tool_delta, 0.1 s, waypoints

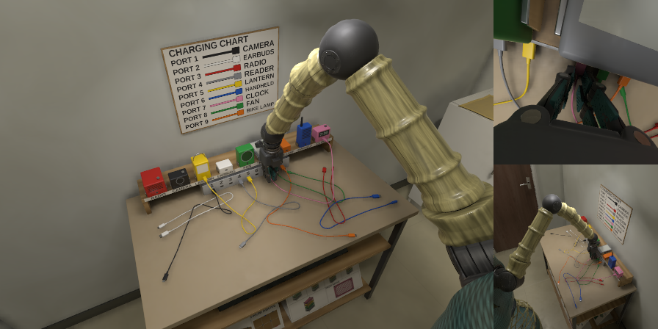R 53 818 894, -4 100 9, 91 0 41, 15. Base. Camera 852, -4 64 76, 100 5 0

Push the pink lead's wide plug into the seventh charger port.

R507500501500501500493 B500500500
